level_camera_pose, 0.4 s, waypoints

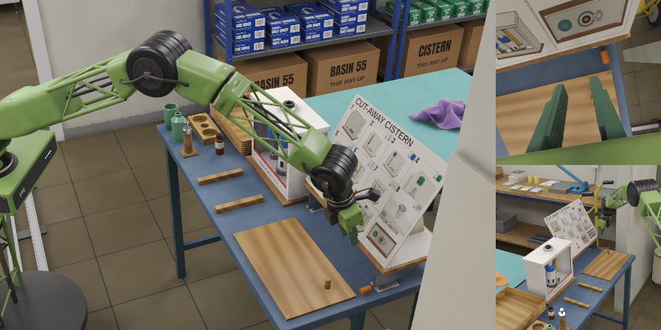R 258 987 1138, 26 96 12, 39 1 -92, 31. Base. Camera 1908, 0 56 83, 100 0 0
R564747534526596512539501408031 B500500500

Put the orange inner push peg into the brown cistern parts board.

R572768521528595513544500410031
